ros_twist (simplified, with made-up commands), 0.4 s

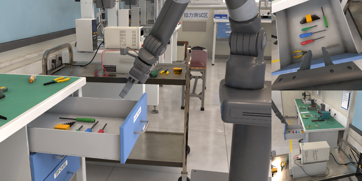R 508 153 169, 53 0 -84, 0 -100 0, 35. Camera 200 1349 520, 21 -94 -27, -98 -21 0

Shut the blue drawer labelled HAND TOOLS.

twist: {linear: {x: -0.172, y: 0.146, z: -0.016}, angular: {x: 0.01, y: 0.02, z: 0.00}}
gripper: {position: 0.035}
